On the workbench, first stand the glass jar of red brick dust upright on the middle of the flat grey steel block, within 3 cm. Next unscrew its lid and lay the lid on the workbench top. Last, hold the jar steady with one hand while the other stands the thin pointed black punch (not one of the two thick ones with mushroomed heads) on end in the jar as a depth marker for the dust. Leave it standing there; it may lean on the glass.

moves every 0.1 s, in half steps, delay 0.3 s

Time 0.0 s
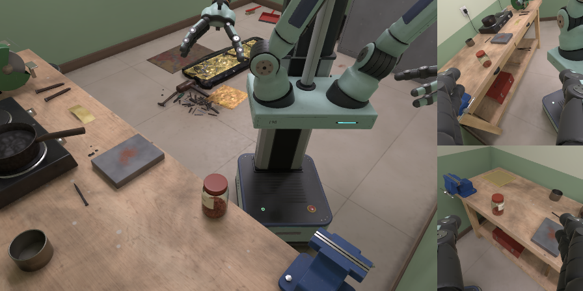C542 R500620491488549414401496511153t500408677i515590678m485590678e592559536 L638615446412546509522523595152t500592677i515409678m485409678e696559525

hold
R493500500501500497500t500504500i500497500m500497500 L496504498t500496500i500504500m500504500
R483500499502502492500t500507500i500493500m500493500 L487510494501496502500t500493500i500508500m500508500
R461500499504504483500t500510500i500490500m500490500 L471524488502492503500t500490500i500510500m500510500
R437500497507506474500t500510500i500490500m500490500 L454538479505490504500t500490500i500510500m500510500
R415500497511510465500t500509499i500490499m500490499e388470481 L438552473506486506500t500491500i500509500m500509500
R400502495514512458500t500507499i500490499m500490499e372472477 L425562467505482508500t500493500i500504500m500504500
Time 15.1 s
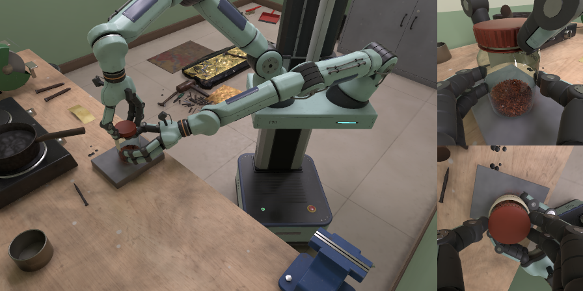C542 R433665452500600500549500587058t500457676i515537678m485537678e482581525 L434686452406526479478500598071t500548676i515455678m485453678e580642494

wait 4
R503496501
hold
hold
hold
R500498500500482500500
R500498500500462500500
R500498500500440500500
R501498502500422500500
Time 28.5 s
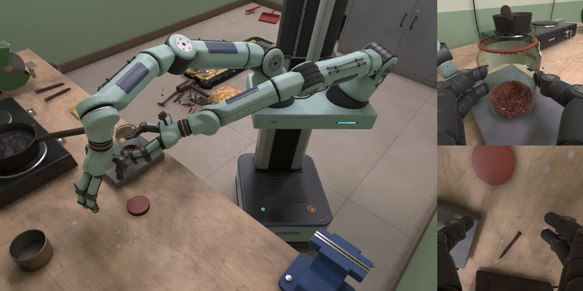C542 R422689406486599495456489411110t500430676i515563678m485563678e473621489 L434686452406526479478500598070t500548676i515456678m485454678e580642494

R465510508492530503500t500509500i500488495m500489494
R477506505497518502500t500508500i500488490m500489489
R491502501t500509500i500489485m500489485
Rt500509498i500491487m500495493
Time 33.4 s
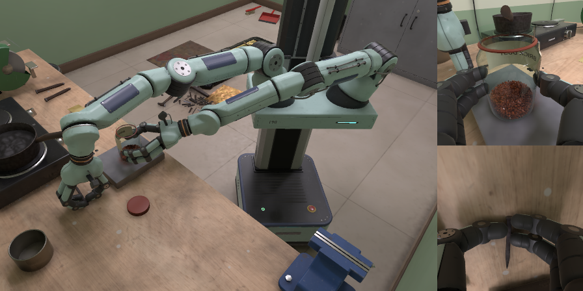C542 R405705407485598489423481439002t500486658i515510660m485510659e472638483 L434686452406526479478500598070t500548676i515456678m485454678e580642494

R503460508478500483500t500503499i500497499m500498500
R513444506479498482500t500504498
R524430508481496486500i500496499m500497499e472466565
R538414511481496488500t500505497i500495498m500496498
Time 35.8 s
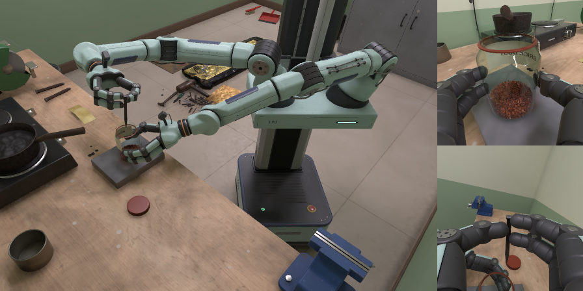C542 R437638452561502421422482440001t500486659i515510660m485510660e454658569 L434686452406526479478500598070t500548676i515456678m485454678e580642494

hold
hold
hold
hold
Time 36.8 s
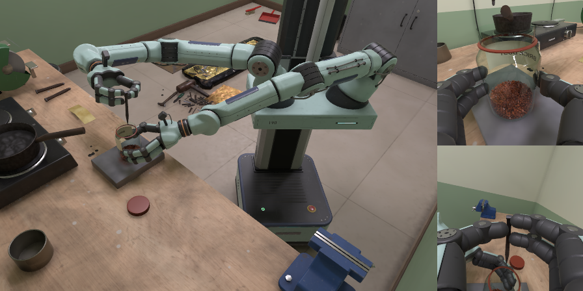C542 R436639455562500422423483439001t500486659i515510660m485510660e454660570 L434686452406526479478500598070t500548676i515456678m485454678e580642494

R502550499510500508500
R502552499511500507500
R502550499510500508500
R500544500507500507500
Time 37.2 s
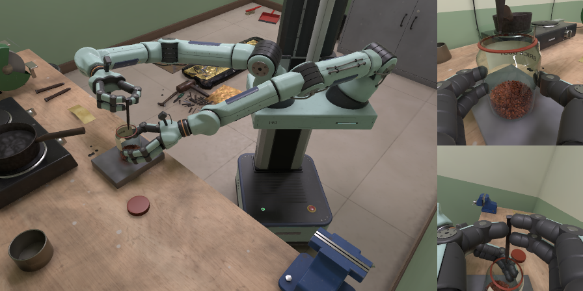C542 R436647455562507422424482438001t500486659i515510661m485510661e455660571 L434686452406526479478500598070t500548676i515456678m485454678e580642494

R500536500506500506500e503512501
R501526502e503514501
R503518501e500506500
R502512499e499502498
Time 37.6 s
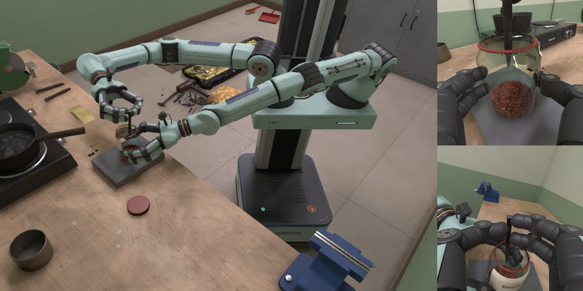C542 R436657455562514422424483437001t500486659i515510661m485510661e455660572 L434686452406526479478500598070t500548676i515456678m485454678e580642494

R500506500t500508494i500494497m500494497
Rt500503498i500498499m500498499
Rt500499500i500501500m500501500
hold
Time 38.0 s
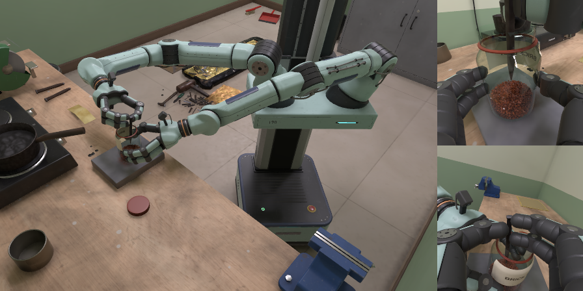C542 R437661455561515423425483437001t500486659i515510661m485510661e455662572 L434686452406526479478500598070t500548676i515456678m485455678e580642494

Rt500498500i500502500m500502500
hold
Rt500496500i500504500m500504500
R502500499t500494500i500507500m500509500
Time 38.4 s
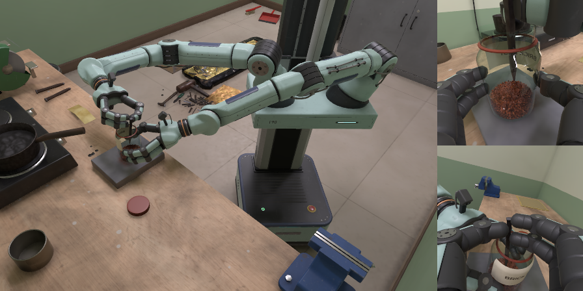C542 R436661455561516423425483437002t500486659i515511661m485510661e455662572 L434686452406526479478500598070t500548676i515456678m485455678e580642494

Ri500508499m500511499
Ri500505499m500507499
Rm500502500
Rm500499500
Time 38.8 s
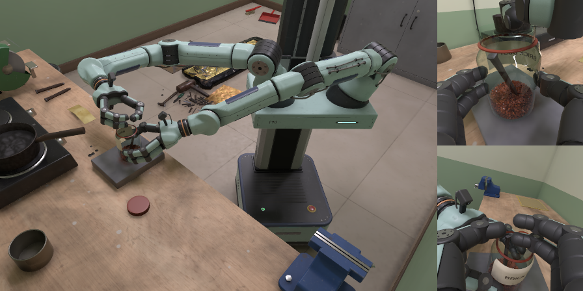C542 R436661455561516423424483437010t500482659i515514661m485514661e455662572 L434686452406526479478500598070t500548676i515456678m485455678e580642494

hold
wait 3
R498492504t500498500i500502500m500501500 L500500500t500480497i500515498m500515498
R495484508t500495500i500506500m500505500 Lt500493499i500505499m500505499
R490472514501500502500t500492500i500509500m500508500 Lt500501500i500499500m500499500
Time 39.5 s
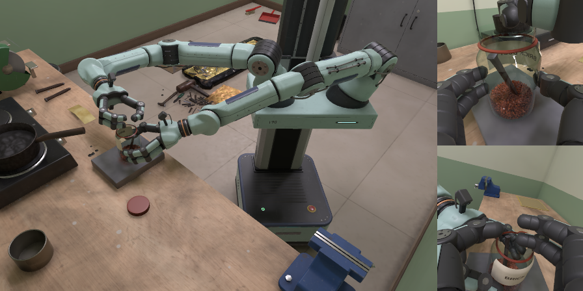C542 R437662455561516423424483437019t500479659i515519660m485520660e455662572 L434686452406526479478500598070t500548676i515456678m485455678e580642494

R485462521504500502500t500490500i500511500m500511500
R478450528510500508500t500489501i500511501m500511501 Lt500501500
R473444536515500512500t500489506i500511506m500512506 Li500499500m500499500
R469442541522500517500t500491508i500509509m500510509 Lt500502500i500497500m500497500
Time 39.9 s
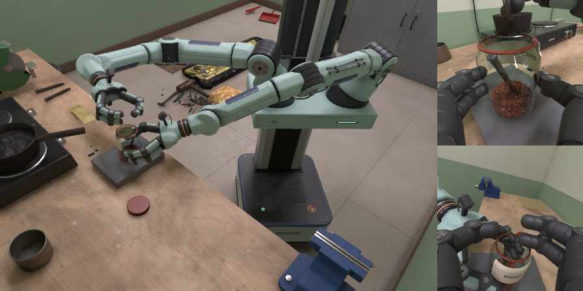C542 R435658457561516423425483437031t500473659i515526660m485526660e455660572 L434686452406526479478500598073t500550676i515454678m485453678e580642494

R466446543528500522500t500495506i500506507m500506507e501398483 L503498501t500506500i500492500m500493500
R466446543530498526500 L509496506t500510500i500489500m500491500
R467448542529498524500t500498502 L520494506t500511500i500488500m500490500
R471452537527500521500t500499500 L536490508t500511500i500489500m500489500
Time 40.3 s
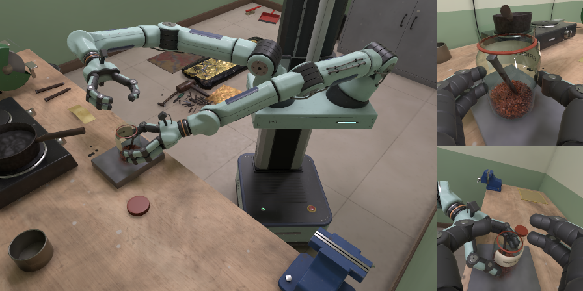C542 R429647464559532426426484435058t500460665i515539667m485540667e455645572 L434686452406526479478500598077t500551676i515452678m485451678e580642494

R475460532523500518500t500501499 L550484508t500510500i500489500m500489500
R482472523519500514500t500501499 L564474512t500511500i500489500m500489500
R488482515513500509500 L571464514t500509500i500490500m500490500
R495490508506500506500t500499500 L575450517t500505500
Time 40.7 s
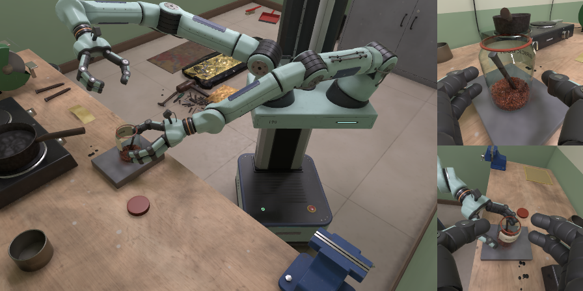C542 R422637473552555434429485431061t500458668i515541669m485541669e457624567 L439685453406525479478500598103t500564676i515438678m485438678e581633495

L577440517t500502500e553398505
L571438519e557408504
L563442517
L546456513
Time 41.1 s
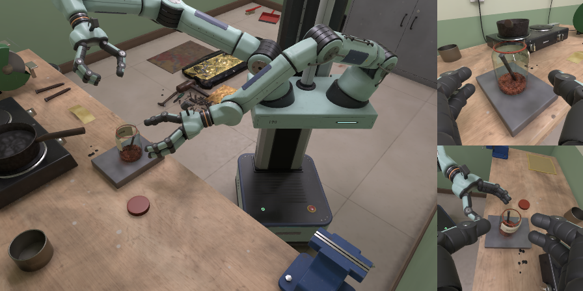C542 R420634476549562439430486430060t500458667i515541669m485541669e459616563 L456675456406525478478500597124t500574677i515427678m485427678e590606497

L530470510
L513486506
L504494502
hold
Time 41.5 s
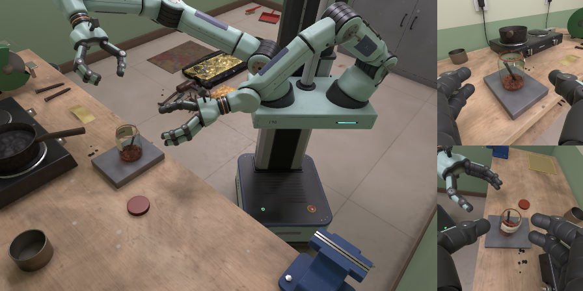C542 R420634476549562439430486430060t500458667i515541669m485541669e459616563 L466666458406526478478500597125t500574677i515427678m485427678e597595498

hold
hold
hold
hold
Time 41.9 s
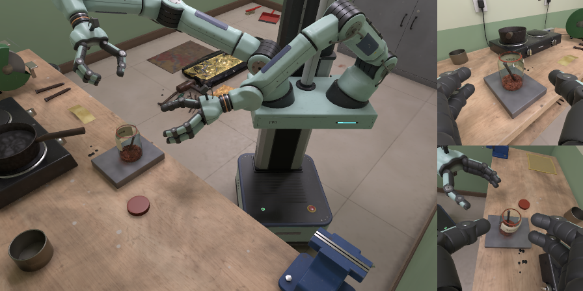C542 R420634476548562439430486430060t500458667i515541669m485541669e459616563 L467664459406526479478500598125t500574677i515427678m485427678e599593499

hold
hold
hold
hold
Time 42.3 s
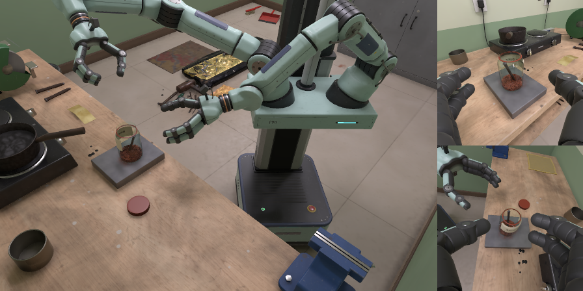C542 R420634476548562439430486430060t500458667i515541669m485541669e459616563 L467665459406526479478500598125t500574677i515427678m485427678e599593498

hold
hold
hold
hold
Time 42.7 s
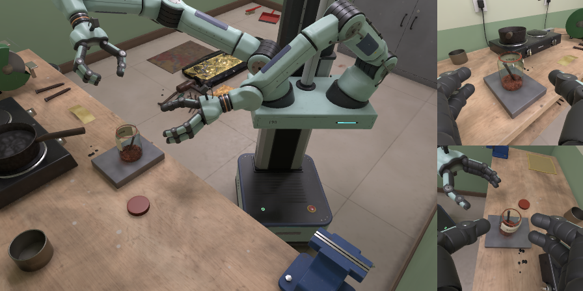C542 R420634476548562439430486430060t500458667i515541669m485541669e459616563 L467665459406526479478500598125t500574677i515427678m485427678e599593498

hold
hold
hold
hold
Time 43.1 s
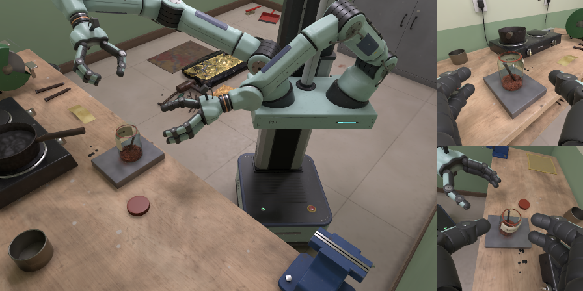C542 R420634476548562439430486430060t500458667i515541669m485541669e459616563 L467665459406526479478500598125t500574677i515427678m485427678e599593498

done
